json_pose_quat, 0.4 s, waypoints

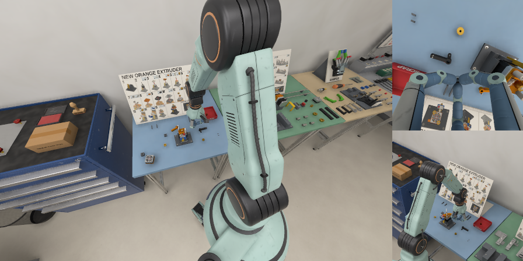R 397 -134 70, 0 -1 -100, 53 85 -1, 7, tips 0 -11 133, 10 6 133, -10 6 133. Base. Camera 28 164 678, 45 -36 -82, -63 -77 0
{"arm": {"position": [0.397, -0.134, 0.070], "rotation": [0.002, 0.274, 0.962, -0.004], "gripper": 0.007, "thumb": [0.000, -0.011, 0.133], "index": [0.010, 0.006, 0.133], "middle": [-0.010, 0.006, 0.133]}, "base": [0.000, 0.000, 0.000]}

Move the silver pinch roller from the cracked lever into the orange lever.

{"arm": {"position": [0.424, -0.114, 0.097], "rotation": [0.003, 0.548, 0.837, -0.001], "gripper": 0.004, "thumb": [0.000, -0.010, 0.133], "index": [0.009, 0.005, 0.133], "middle": [-0.009, 0.005, 0.132]}}
